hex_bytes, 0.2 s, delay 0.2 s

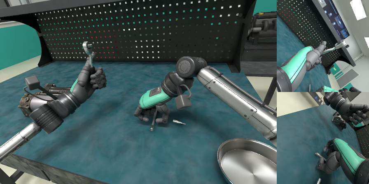R 12 336 362, 1 99 10, -97 -1 24, 11, tips 18 28 106, 18 65 108, 6 43 74, -10 40 66, -22 39 60. L -104 172 431, 97 -16 18, 21 16 -97, 0, tips 65 -96 79, 22 -39 59, 6 -40 52, -12 -38 51, -29 -47 62. Head 19 13. Camera 1156, -5 51 86, 99 10 0

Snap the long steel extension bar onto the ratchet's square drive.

7D280782E800800800E1F800800800800800800800800800800800800800800800800800800800800800FFF800800800800800800800800800800800800800800800800800
